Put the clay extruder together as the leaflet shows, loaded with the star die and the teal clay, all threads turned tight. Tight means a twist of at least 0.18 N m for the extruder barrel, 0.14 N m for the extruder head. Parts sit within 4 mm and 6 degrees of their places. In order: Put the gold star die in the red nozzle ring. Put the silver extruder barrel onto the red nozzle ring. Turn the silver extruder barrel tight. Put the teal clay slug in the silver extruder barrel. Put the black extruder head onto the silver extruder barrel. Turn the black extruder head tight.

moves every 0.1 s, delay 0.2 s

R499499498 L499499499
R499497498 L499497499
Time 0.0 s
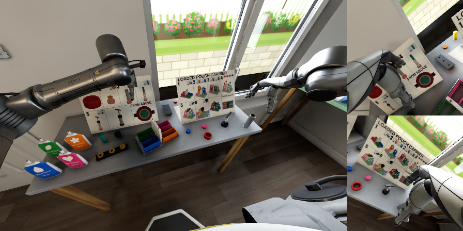C544 R594582356500600500478500597103t509490633i525612635m507613635r489613631e625489257 L448579375500600500523500403104t509510633i525388635m506387635r489387631e382555302

R499492499e502496503 L499493498e501494501
R500486499e502489503 L499487498e501488500
R500480498e502483503 L499480498e501482501
R499476498e500480502 L500476498e501478501
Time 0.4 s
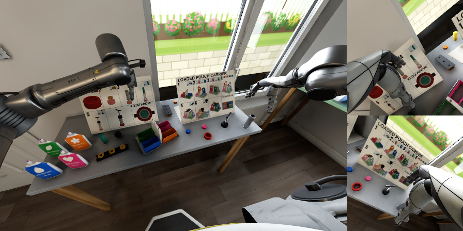C544 R594582356500600500478500597103t509490633i525612635m507613635r489613631e624490256 L448578375500600500523500403104t509510633i525388635m506387635r489387631e382556302

R499472498e498478501 L500473499e502477501
R499475498e500480501 L499476499e501479501
R499478499e502482503 L499478499e501480501
R499479499e502482504 L499479499e501480500
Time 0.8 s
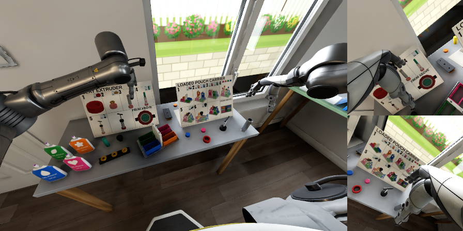C544 R594580356500600500478500597103t509490633i525612635m507613635r489613631e624489256 L448577375500600500523500403104t509510633i525388635m506387635r489387631e383555302

R499479499e501481503 L499479499e501480500
R499480498e502482503 L499480498e500481500
R499478498e502481502 L499478498e501480501
R499477498e502481502 L499478498e501480501
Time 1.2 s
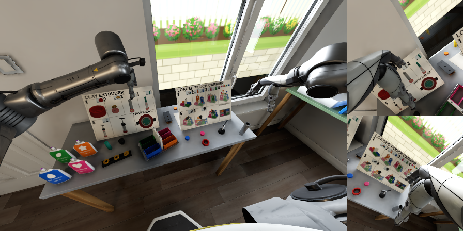C544 R594580356500600500478500597103t509490633i525612635m507613635r489613631e623489256 L448577375500600500523500403104t509510633i525388635m506387635r489387631e383555302

R500478498e502482503 L499479498e501480501
R500479499e502482503 L499479498e501480501
R499479499e502482503 L499480499e501481501
R499479498e502482503 L499479499e501480501
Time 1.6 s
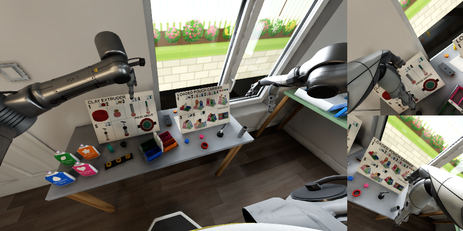C544 R594580356500600500478500597103t509490633i525612635m507613635r489613631e624489256 L448577375500600500523500403104t509510633i525388635m506387635r489387631e383555302

R499480498e503482503 L499480498e501480501
R499483498e505485505 L500483498e500482500
R499489498e505490505 L500489498e500488500
L499495499
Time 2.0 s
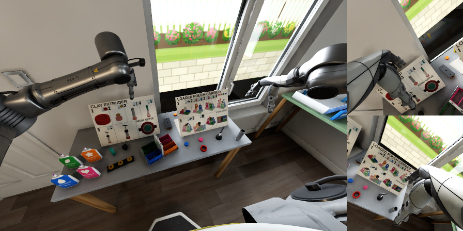C544 R594581356500600500478500597103t509490633i525612635m507613635r489613631e624488256 L448577375500600500523500403104t509510633i525388635m506387635r489387631e382554302

hold
R499498499
L499498498
hold
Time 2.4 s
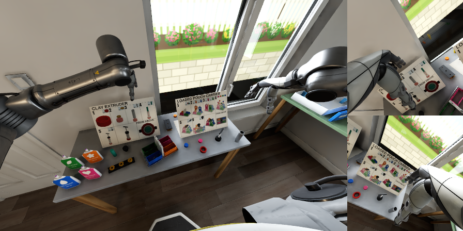C544 R594582356500600500478500597103t509490633i525612635m507613635r489613631e625489257 L448579375500600500523500403104t509510633i525388635m506387635r489387631e382555302

hold
Li498500500m499509500r500503500
Li496500500m499532493r499526500
Li493500500m499556471r499558481
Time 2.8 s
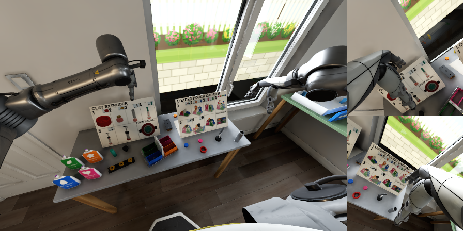C544 R594582356500600500478500597103t509490633i525612635m507613635r489613631e624489257 L448579375500600500523500403104t509510633i525388635m506388635r489387631e382555302

Li494500500m501551453r500563454
Li496500500m502530455r501539446
Lr502513464
Li499500500m500503490r501502486
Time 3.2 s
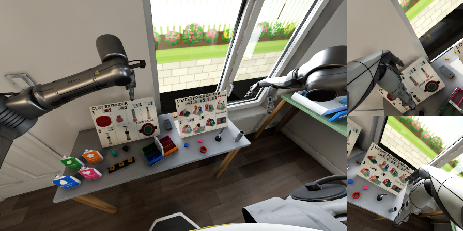C544 R594582356500600500478500597103t509490633i525612635m507613635r489613631e624489256 L448579375500600500523500403076t509510633i518388635m506448598r488453599e382555302

Lr501500493
L498501498500501500500t501496501i500502501r500499495
L496507494500505500500t501493501i500506501
L493515490501511500500t502490501i500510501
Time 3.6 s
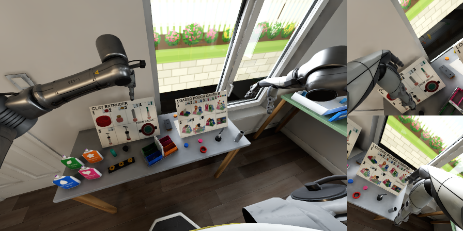C544 R594582356500600500478500597103t509490633i525612635m507613635r489613631e624489257 L448579375500600500522500403073t509510633i516388634m506453581r489457573e382555302

L487529483501519500500t502490500i500510500
L483541477500527499500t502491500i500510500
L480548473499531499500t502491497i500510496
L479551472500532499500t502491494i500510493
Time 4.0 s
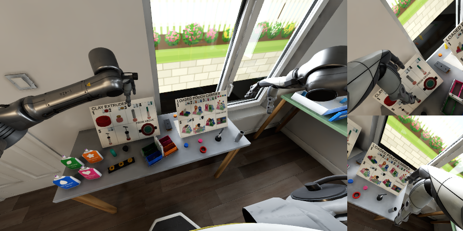C544 R594582356500600500478500597103t509490633i525612635m507613635r489613631e624489256 L445586371499600500506501400057t510499634i517399636m506453581r489456571e375560296

L480551472500532499500t503490491i500510490
L481551472500532499500t503490491i500509492
L480551472500531499500t502490494i500509495e480507465
L480552472499530499500t501493497i500504498
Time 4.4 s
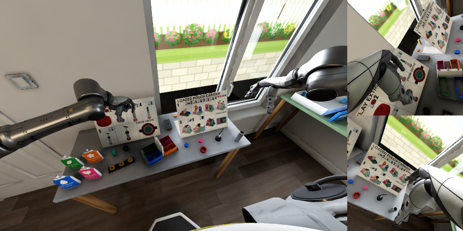C544 R594582356500600500478500597103t509490633i525612635m507613635r489613631e625489257 L437608360499600500460500408037t513487628i517413629m506453581r489456571e362571278

L480552473499529499500t500501499i500502499
L480552473500528500500t499503500i500502500
L481552473500527500500t500501500
L481552473499526499500t500497500i500501500
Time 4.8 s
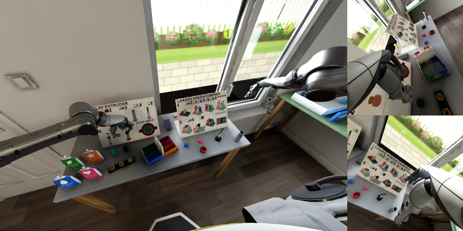C544 R594582356500600500478500597103t509490633i525612635m507613635r489613631e625489257 L429631349500600500423500436025t515478622i517421624m506453581r489456571e355574265

L482551474499526500500t501496500
L483551475500525500500t501497500
L484550476500524500500t500498499i500503499m500500499
L486546478500521500500t500499500i500501500
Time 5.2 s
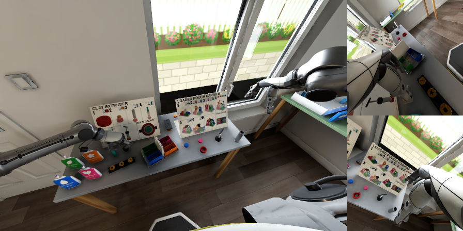C544 R594582356500600500478500597103t509490633i525612635m507613635r489613631e625489257 L420656336500600500403500475024t515478623i517422624m506453581r489456571e354579260

L490534485500515501500i500499500
L495521491500508501500i500498500
L498508496500503501500i500499500m500500501
hold
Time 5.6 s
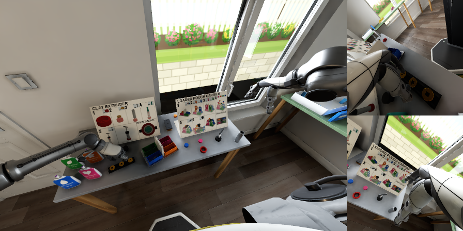C544 R594582356500600500478500597103t509490633i525612635m507613635r489613631e625489257 L416673329501600500400501500022t515477622i517423623m506453580r489456571e357588260

L500499499
hold
hold
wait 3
L500503498
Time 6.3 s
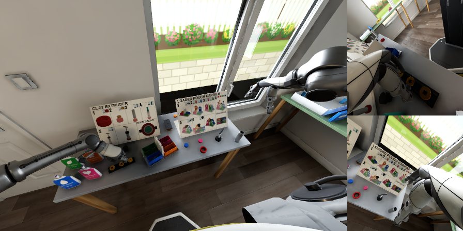C544 R594582356500600500478500597103t509490633i525612635m507613635r489613631e625489257 L415675328500600500400500503023t515477622i517422623m506453581r489456571e357589260

L500508498
L500513498
L500514498t500498500i500501500
L500512499t501495500i500505500
L500508499t501495500
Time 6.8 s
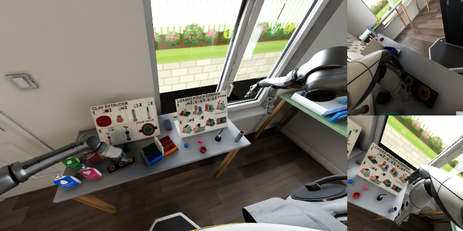C544 R594582356500600500478500597103t509490633i525612635m507613635r489613631e625489257 L415679328500600500400500503023t515477622i517422623m506453581r489456571e358591260

L500503499t501495499i501505500
Lt501495500i501505500
Lt501495500
Lt501496500i500505500
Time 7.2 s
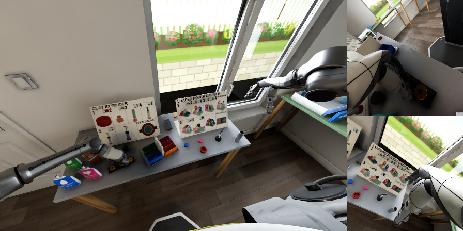C544 R594582356500600500478500597103t509490633i525612635m507613635r489613631e625489257 L415683328500600500400500503015t516471622i517427623m506453580r489456571e360593260

L500500499t500498499i500502499
Lt500496498i500505498m500500498r500500498
Lm500500497r500500497
Lt501494499i501505499m500500497r500500497
L500499499m500500497r500500497
L500494499m500500497
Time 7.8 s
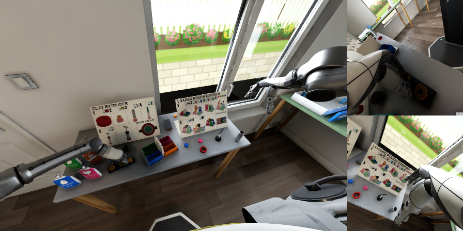C544 R594582356500600500478500597103t509490633i525612635m507613635r489613631e625489257 L415683328500600500400500503011t516469622i518430623m507453579r489456570e360593260

L501489498r500499499
L508486496t501494498i501507497r500499499e496490503
L519484494499500500500t501493498i501508497m500499498r500499499e498492505
L534482491t501492498i501509497r500500498e501497506
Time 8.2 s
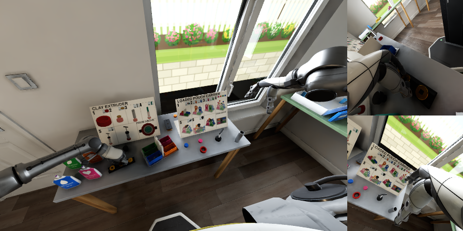C544 R594582356500600500478500597103t509490633i525612635m507613635r489613631e625489257 L415680328500600500400500503010t517468622i518430624m507453575r489456567e359592260

L546481487498500499500t500491497i501509496m500499498r500500498
L553482485498500499500t501490497i502510496m500500498
L555483486498500500500t501489497i502511496m500500498r500499498
L556485486498500500500t501488496i502511495m500500498
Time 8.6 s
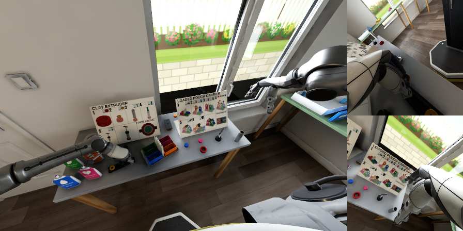C544 R594582356500600500478500597103t509490633i525612635m507613635r489613631e625489257 L426674325500600499400500503011t517468623i518430624m507452573r489455565e359590262

L556486488498500499500t501488496i502512495m500500498r500499498
L557487490498501499500t501487496i502513494
L557489492t501486496i502514494m500499498r500499498
L558492496498500500500t501486496
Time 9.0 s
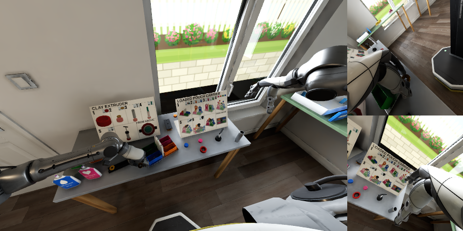C544 R594582356500600500478500597103t509490633i525612635m507613635r489613631e625489257 L453666319500600495400500503011t517468623i519430624m507452571r489454563e365594269

L558494501t501486495
L557498507498499499500t501486495m500500499
L556501512498498499500t501486495
L554505518498495499500t501486495
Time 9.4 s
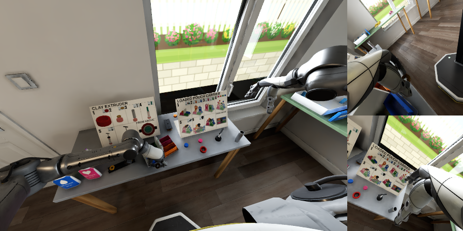C544 R594582356500600500478500597103t509490633i525612635m507613635r489613631e624489257 L478663317499600492400499503011t517468623i519430624m507451569r489453561e379601281

L552508522499493499500t501486495
L551510525499491499500t501486495
L549511527499489500500t501486495r500500499
L548512529499487500500t501486495
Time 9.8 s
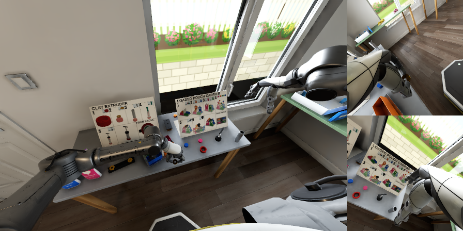C544 R594582356500600500478500597103t509490633i525612635m507613635r489613631e624489257 L502665325500599488400500497011t517468623i519430624m507451568r489453561e400608292

L547512530500486499500t501486495
L547513530500485499500t501486495
L546513530500485499500
L544513529500485499500e554493506
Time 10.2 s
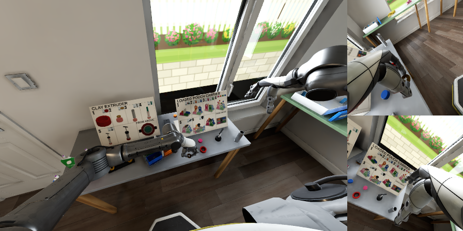C544 R594582356500600500478500597103t509490633i525612635m507613635r489613631e624489257 L522670336502599485402499482011t517468623i519430624m507451568r489453560e423612297

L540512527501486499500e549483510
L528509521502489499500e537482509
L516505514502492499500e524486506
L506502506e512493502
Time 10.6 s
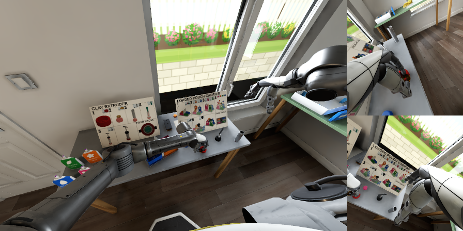C544 R594582356500600500478500597103t509490633i525612635m507613635r489613631e624489257 L544677350506598482409499459011t517468623i519430624m507451568r489453560e446609301

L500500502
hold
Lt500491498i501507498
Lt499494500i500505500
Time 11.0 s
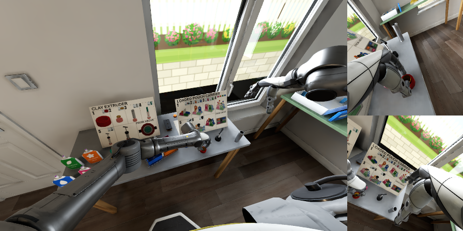C544 R593582356500600500478500597103t509490633i525612635m507613635r489613631e624489257 L549679354508598484412500453000t518461620i520439621m507451568r489453560e452605302

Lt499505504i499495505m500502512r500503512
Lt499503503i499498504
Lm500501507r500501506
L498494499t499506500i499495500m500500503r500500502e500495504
